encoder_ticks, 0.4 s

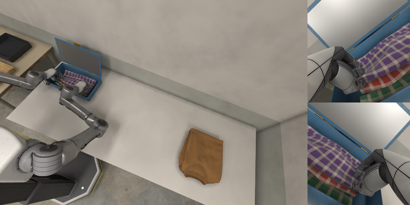R joints 42 13 -65 96 -4 -86 77, 631 57 857, 20 0 -98, 98 0 20, 10, tips 16 38 134, 25 64 135, 6 64 135, -11 64 131. L joints 57 70 -97 112 1 -48 107, 635 303 857, 20 0 -98, -98 1 -20, 14, tips 16 -35 135, 25 -65 135, 7 -65 136, -11 -66 131. Torso joints 754. Base. Camera 143 -602 1982, 48 6 -87, 35 -93 14
2530,2199,1310,3141,2007,1069,2924,10,16,38,134,25,64,135,6,64,135,-11,64,131,2696,2845,948,3326,2054,1502,3261,14,16,-35,135,25,-65,135,7,-65,136,-11,-66,131,754,0,0,2048

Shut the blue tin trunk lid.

2531,2198,1314,3146,2015,1061,2919,18,16,33,134,25,68,135,6,68,135,-11,69,131,2703,2849,945,3335,2071,1501,3252,19,16,-33,135,25,-69,136,6,-69,135,-11,-69,131,754,0,0,2048
